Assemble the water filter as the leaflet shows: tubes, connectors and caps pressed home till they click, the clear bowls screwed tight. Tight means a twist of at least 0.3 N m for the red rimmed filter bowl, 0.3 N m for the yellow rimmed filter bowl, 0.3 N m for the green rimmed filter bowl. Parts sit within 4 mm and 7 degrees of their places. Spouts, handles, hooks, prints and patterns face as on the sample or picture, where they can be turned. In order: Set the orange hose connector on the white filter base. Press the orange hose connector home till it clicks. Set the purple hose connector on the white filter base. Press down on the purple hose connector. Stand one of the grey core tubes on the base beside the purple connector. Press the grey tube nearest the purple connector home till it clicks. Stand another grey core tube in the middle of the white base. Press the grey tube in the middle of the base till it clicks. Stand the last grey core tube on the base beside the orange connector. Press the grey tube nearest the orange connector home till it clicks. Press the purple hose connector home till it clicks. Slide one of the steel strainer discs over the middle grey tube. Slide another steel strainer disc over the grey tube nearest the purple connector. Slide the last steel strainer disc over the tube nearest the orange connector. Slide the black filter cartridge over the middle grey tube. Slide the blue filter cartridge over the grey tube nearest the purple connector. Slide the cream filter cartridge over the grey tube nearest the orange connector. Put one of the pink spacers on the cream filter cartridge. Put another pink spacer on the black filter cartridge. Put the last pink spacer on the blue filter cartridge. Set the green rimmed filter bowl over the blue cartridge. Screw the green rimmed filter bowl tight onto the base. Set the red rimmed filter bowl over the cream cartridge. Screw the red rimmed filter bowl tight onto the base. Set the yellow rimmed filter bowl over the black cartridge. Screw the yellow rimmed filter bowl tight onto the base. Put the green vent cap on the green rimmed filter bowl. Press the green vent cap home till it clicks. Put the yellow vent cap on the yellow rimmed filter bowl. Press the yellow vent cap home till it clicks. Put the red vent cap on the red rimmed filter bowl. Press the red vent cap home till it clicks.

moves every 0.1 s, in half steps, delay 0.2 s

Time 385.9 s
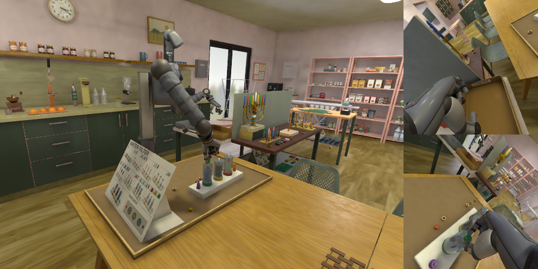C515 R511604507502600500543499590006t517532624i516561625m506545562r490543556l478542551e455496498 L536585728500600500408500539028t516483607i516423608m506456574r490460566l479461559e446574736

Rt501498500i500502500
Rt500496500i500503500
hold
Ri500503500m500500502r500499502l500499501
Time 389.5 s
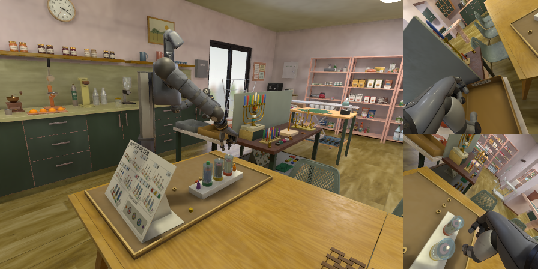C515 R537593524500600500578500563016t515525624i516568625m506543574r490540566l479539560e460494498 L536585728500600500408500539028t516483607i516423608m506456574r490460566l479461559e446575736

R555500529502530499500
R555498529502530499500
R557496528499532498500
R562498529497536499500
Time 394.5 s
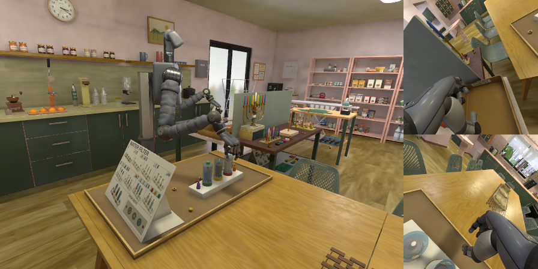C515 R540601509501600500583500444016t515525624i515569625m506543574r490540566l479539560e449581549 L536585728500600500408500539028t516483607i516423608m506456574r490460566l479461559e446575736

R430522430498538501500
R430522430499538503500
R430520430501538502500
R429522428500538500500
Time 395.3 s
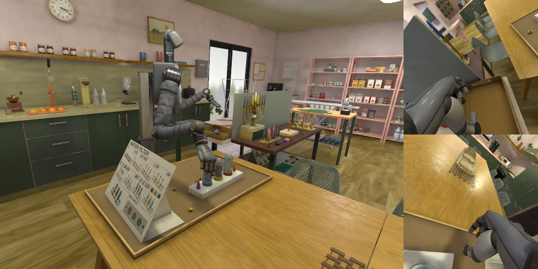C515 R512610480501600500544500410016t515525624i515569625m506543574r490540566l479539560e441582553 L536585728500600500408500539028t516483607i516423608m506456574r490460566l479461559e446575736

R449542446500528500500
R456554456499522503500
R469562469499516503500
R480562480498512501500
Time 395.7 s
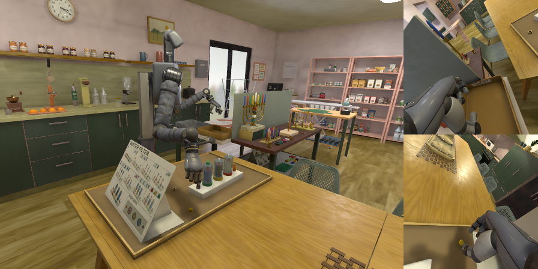C515 R497617465501600500518500402016t515525624i515569625m506543574r490540566l479539560e443582552 L536585728500600500408500539028t516483607i516423608m506456574r490460566l479461559e446575736

R490556489
R497544497
R499528498
R500516500
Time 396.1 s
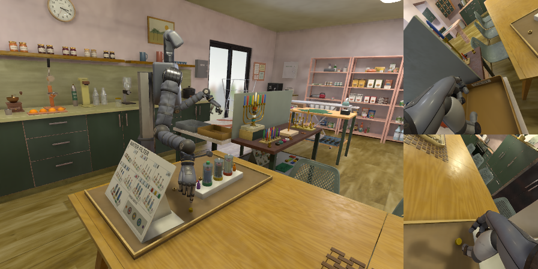C515 R492630460500600500508500400016t515525624i515569625m506543574r490540566l479539560e445582552 L536585728500600500408500539028t516483607i516423608m506456574r490460566l479461559e446575736

R500508500
R498502501500502500500
R500500500
R500500500500500500500
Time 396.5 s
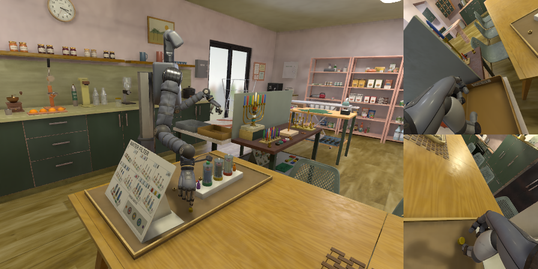C515 R491635460500600500509500400016t515525624i515569625m506543574r490540566l479539560e446582552 L536585728500600500408500539028t516483607i516423608m506456574r490460566l479461559e446575736

hold
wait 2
R501508502
R501516502
R503526501
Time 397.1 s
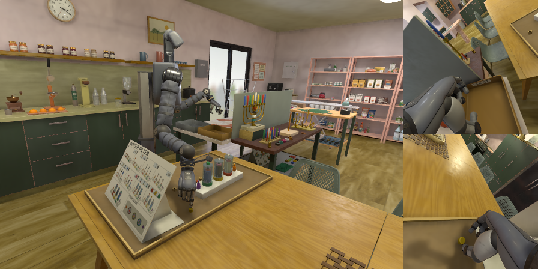C515 R491635460500600500508500400016t515525624i515569625m506543574r490540566l479539560e446582552 L536585728500600500408500539028t516483607i516423608m506456574r490460566l479461559e446575736

R502530499
R500528500
R500520500t499503500i500496500
R500510500t499504500i500495500
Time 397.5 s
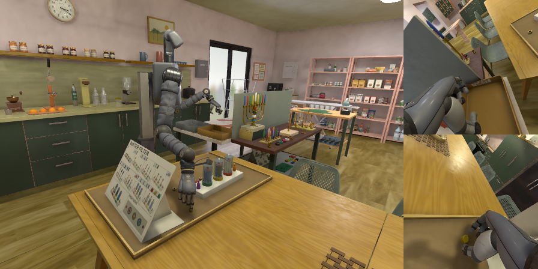C515 R492639460500600500508500400016t515525624i515569625m506543574r490540566l479539560e447583552 L536585728500600500408500539028t516483607i516423608m506456574r490460566l479461559e446575736

R500504500t500504500
R500502500t500504500i500495500
Rt500503500i500495500
Rt500503500i501495500
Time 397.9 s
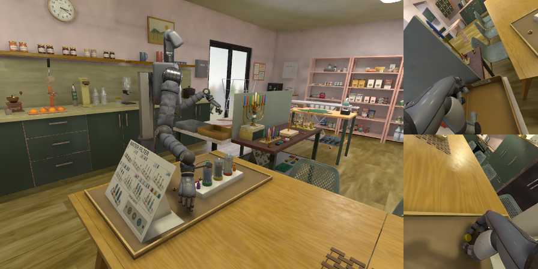C515 R492643460500600500508500400012t515528624i515566625m506543574r490540566l479539560e448583552 L536585728500600500408500539028t516483607i516423608m506456574r490460566l479461559e446575736

Rt500503500
Ri501496499
Rt501507498i501492497m500500497r500500497l500500498
R500498500t501508498i501491497l501500497
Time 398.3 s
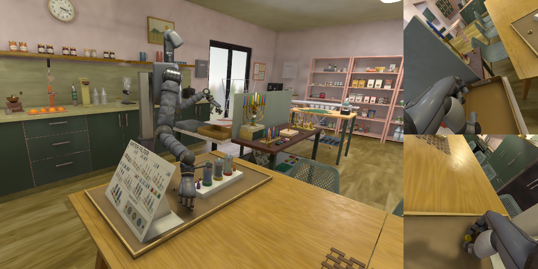C515 R492643460500600500508500400007t515531624i516562626m506543574r490540566l479539560e448583552 L536585728500600500408500539028t516483607i516423608m506456574r490460566l479461559e446575736

R500486500t501510497i501491497m500500497
R500470500m500500497r500500497l501500497
R501450504502498499500m500500497
R503434508t501509498m500500497r500500497l500500497
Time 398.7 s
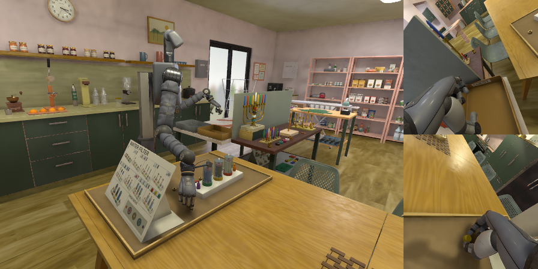C515 R492641460500600500508500400006t515531624i516560625m507543571r490540563l480539557e447583553 L536585728500600500408500539028t516483607i516423608m506456574r490460566l479461559e446575736

R507420512500494500500
R511416519500492500500m500500497r500500497l500500498
R517418528500488500500
R520426537500484500500m500500497r499501497l500501498
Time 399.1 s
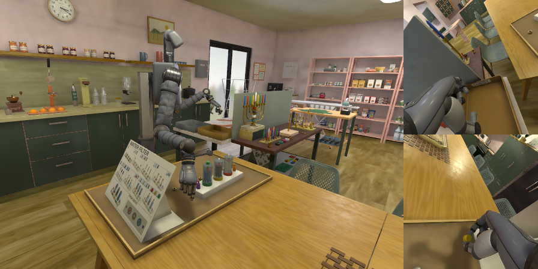C515 R493626462500600500511500401006t515531624i516560625m507544568r491540560l479539554e445582553 L536585728500600500408500539028t516483607i516423608m506456574r490460566l479461559e446575736

R525434546500480500500
R531440555502478499500m500501498
R536446564503474501500e480496503
R541454570501470502500m500501498r500501499l500501499
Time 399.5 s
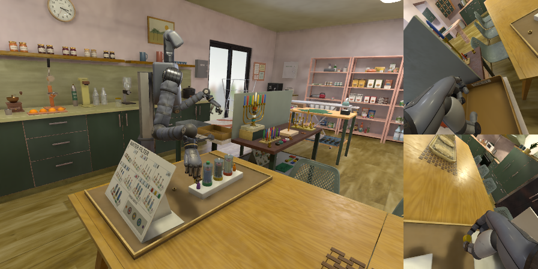C515 R498611471500600499523499403006t515531624i516560625m507544565r490541557l479540552e441582554 L536585728500600500408500539028t516483607i516423608m506456574r490460566l479461559e446575736

R545462577500466500500
R548468585502464499500e483498506
R549470588502464499500e469488486
R549470588500462500500i501492498r500502499l500501500e472486481
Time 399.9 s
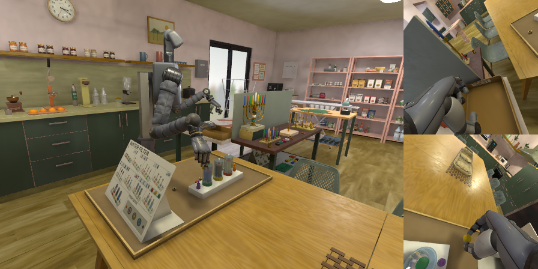C515 R506601486500600499545500411006t515531624i516560625m507545563r490542556l478541551e437582555 L536585728500600500408500539028t516483607i516423608m506456574r490460566l479461559e446574736

R549472588502462499500e489492487
R551472588502462499500
R550476586502464499500
R547484581502466499500
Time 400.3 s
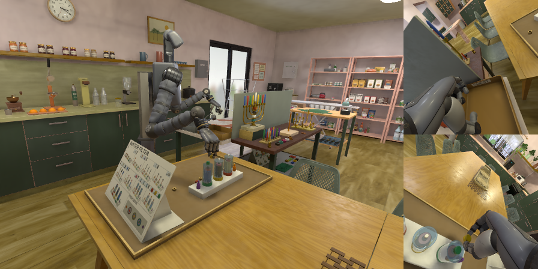C515 R517595506500600500567500426006t515532624i515561626m507545562r490543556l478542551e433580553 L536585728500600500408500539028t516483607i516423608m506456574r490460566l479461559e446574736

R536504564502474499500
R524524542500482500500
R513534523500490500500
R506534511501494497500
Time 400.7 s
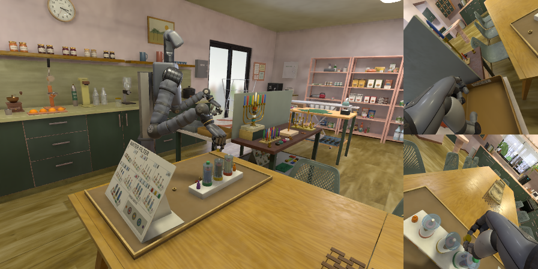C515 R525594521500600500582500443006t515532624i515561626m507545562r490543556l478542551e435580552 L536585728500600500408500539028t516483607i516423608m506456574r490460566l479461559e446574736

R501526504
R500518500500500500500
hold
hold
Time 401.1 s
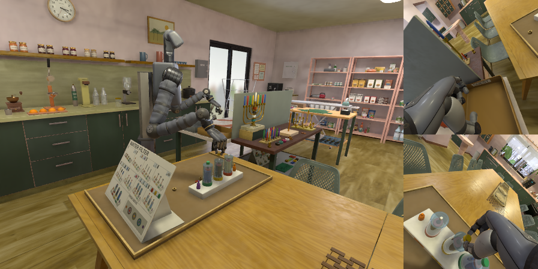C515 R527599523501600500584500446006t515532624i515561626m507545562r490543556l478542551e434580555 L536585728500600500408500539028t516483607i516423608m506456574r490460566l479461559e446574736

hold
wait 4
R500508500
R500514500499500498500
R499516498
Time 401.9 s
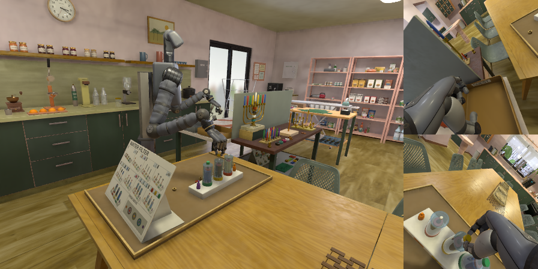C515 R527600523500600500584500446006t515532624i515561626m507545562r490543556l478542551e434580555 L536585728500600500408500539028t516483607i516423608m506456574r490460566l479461559e446574736

R499514498
R500514500e494496494
R500514500t500507498i501493498e489494487
R500510500t500502499i500498499e492494490
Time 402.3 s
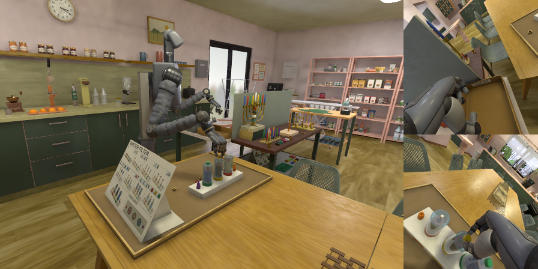C515 R527603523501600500584499446006t515532624i515561626m507545562r490543556l478542551e433581557 L536585728500600500408500539028t516483607i516423608m506456574r490460566l479461559e446574736

Rt500499500i500501500
Rt500498500i500502500
Rt500497500i499503500
Rt500496500i499504500
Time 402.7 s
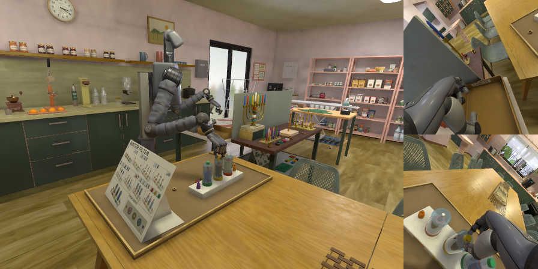C515 R527605523501600500584499446008t515531624i515562626m507545562r490543556l478542551e431580555 L536585728500600500408500539028t516483607i516423608m506456574r490460566l479461559e446574736

Rt500496500i500505500m500499505r500498504l500498504
Rm500499504l500499503
Rm500499508r500498507l501498506
R500498500m499500505l501500503
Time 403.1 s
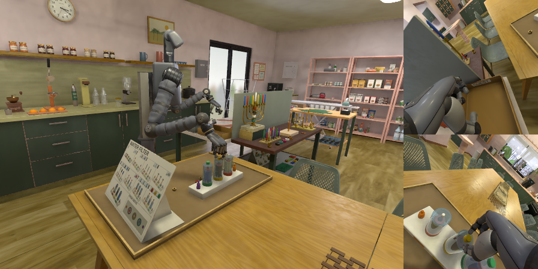C515 R527606523501600500584499446014t515527624i515566626m507545563r490543556l478541552e431580555 L536585728500600500408500539028t516483607i516423608m506456574r490460566l479461559e446575736

R500488500m499500506l500500503
R503476497m500499503r500500502l500500502
R517474489501500502500m500500502r500500502
R530480483m500500502r500500502
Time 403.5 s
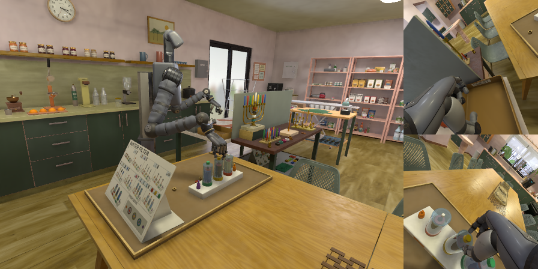C515 R527605523501600500584499446015t515526624i515569626m506543571r490541563l478540557e431580555 L536585728500600500408500539028t516483607i516423608m506456574r490460566l479461559e446575736

R524500485l501500501
R510520492r500499501
R500528500
R494528502l500499501
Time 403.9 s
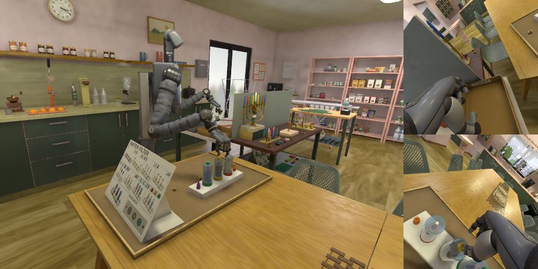C515 R531601520500600500584500446015t515526624i515569626m506543574r490541565l478540558e437580550 L536585728500600500408500539028t516483607i516423608m506456574r490460566l479461559e446575736

R492536503
R494544500
Rt501495502
R497544497
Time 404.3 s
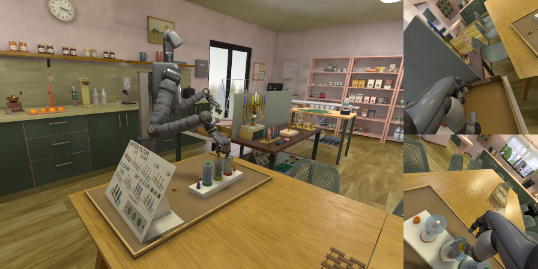C515 R531603521501600499584499446012t514529623i515569626m506543574r490540566l479539560e436580551 L535585728500600499408500539028t516483607i516423608m506456574r490460566l479461559e446574736

Rt502492504
Rt502491504
R499540496t503489504
R499530496
R499514496t503487503
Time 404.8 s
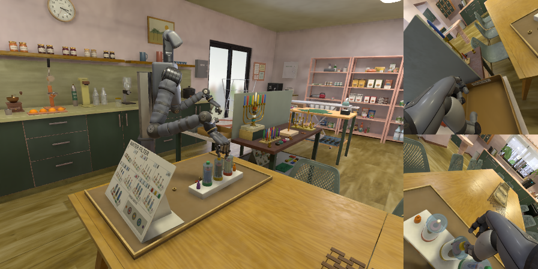C515 R530603521501600500584499446010t514531623i515569626m506543574r490540566l479539560e436580551 L535586729500600499408500539028t516483607i516423608m506456574r490460566l479461559e446575736

R497488499t502486503
R494464502500506500500t502485503i500501500
R482460504499518498500t500495500
R472476506499530498500t499505499
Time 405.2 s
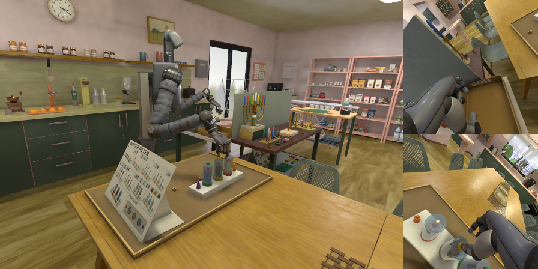C515 R531602521499600501584501446018t517523626i515569626m506543574r490540566l479539560e436580551 L536585728500600500408500539028t516483607i516423608m506456574r490460566l479461559e446575736

R468494505498536501500t498508498
R469500503498538501500e488504526
R469502503500538500500e477494500
R465502504500538500500e476488487
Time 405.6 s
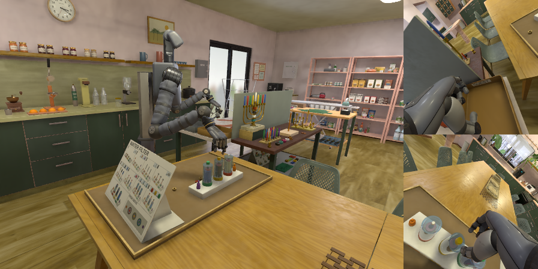C515 R525597522500600500572500431020t516522625i515570626m506543574r490540566l479539560e437582556 L535585728500600500408500539028t516483607i516423608m506456574r490460566l479461559e446575736

R465500504500538500500e482492492
R466500506500538500500e487494494
R468502505501536502500e493500505
R469502503501536502500e497500503
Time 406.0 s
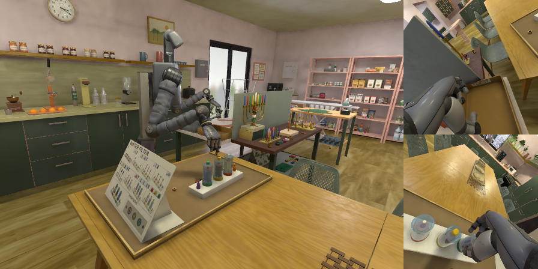C515 R518597522501600500550500413017t515524625i515570626m506543574r490540566l479539560e432580555 L536585728500600500408500539028t516483607i516423608m506456574r490460566l479461559e446575736

R469502503500538500500e497498499
R467502503500538500500e501502508
R465504504500538500500
R468508505501536502500
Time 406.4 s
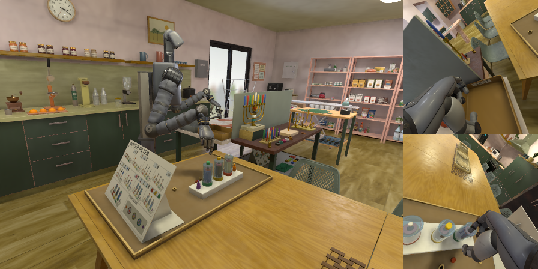C515 R512597523501600500524500403017t515524625i515570626m506543574r490540566l479539560e431580555 L536585728500600500408500539028t516483607i516423608m506456574r490460566l479461559e446575736

R472516506501532502500
R476524504500530500500
R477534502500526500500
R479542501500524500500
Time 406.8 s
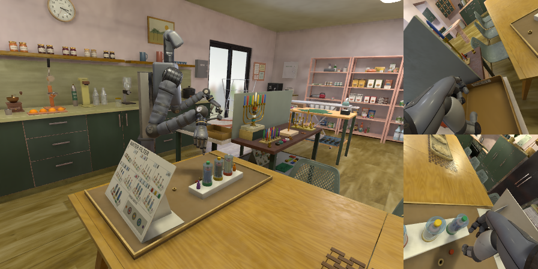C515 R505599524500600500498500400017t515524625i515570626m506543574r490540566l479539560e431582562 L536585728500600500408500539028t516483607i516423608m506456574r490460566l479461559e446575736

R481550501501520502500e490500525
R484558502500518500500e489500523
R488568502500516500500e488500526
R490576502500512500500e491500522
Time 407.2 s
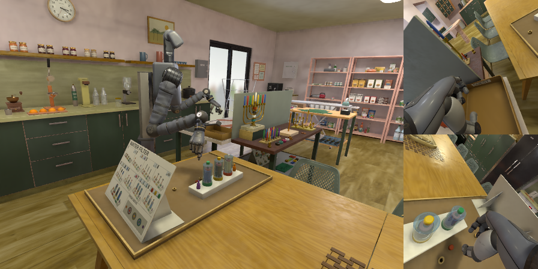C515 R500607524500600500480500402017t515524625i515570626m506543574r490540566l479539560e430582568 L536585728500600500408500539028t516483607i516423608m506456574r490460566l479461559e446574736

R492578501500508500500e487494498
R494576502500506500500e483490472
R497562499e487488460
R499548498e491490463
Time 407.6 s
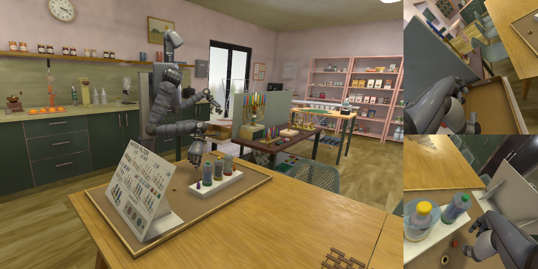C515 R498621525500600500471500404017t515524625i515570626m506543574r490540566l479539560e428582572 L536585728500600500408500539028t516483607i516423608m506456574r490460566l479461559e446575736

R500530500e496494472
R500518500e497496480
Re498496488
hold
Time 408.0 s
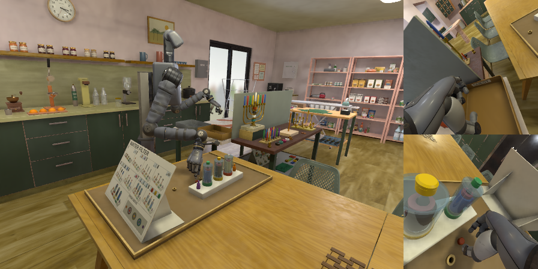C515 R498634525500600500470500405017t515524625i515570626m506543574r490540566l479539560e426580564 L536585728500600500408500539028t516483607i516423608m506456574r490460566l479461559e446575736

hold
hold
R500500500
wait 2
R500508500e500500494
R500518500e501498485
